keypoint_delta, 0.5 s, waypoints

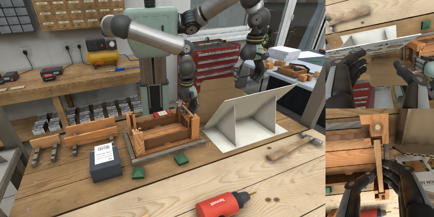R 108 494 793, 6 100 2, 94 -6 35, 6, tips 0 -13 144, 23 11 146, 0 11 146, -23 11 146. L 354 308 755, 0 100 0, -99 0 -10, 64, tips 0 42 145, 23 -40 147, 0 -40 147, -23 -40 147. Base. Camera 1498, -2 51 86, 100 4 0

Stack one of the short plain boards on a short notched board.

R500494499495500500505500504t500497500i500504500m500504500r500503500 L500500500495500499504500500t500500500i500500500m500500500r500500500 B500500500
